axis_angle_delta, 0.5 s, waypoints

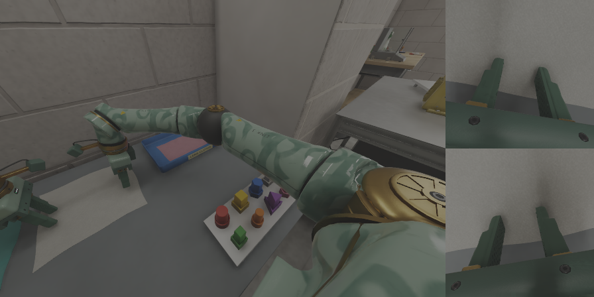R 664 -48 21, 1 19 -98, 100 -6 0, 38. L 676 138 19, -2 -18 -98, -100 7 1, 38. Base. Camera 205 -60 417, 55 -54 -63, -70 -71 0

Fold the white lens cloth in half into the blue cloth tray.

right position: 0.0 0.2 -0.7
left position: 0.0 -0.1 -0.6; rotation: 0.02 -0.98 0.19 0.1
base: 0.0 0.0 0.0
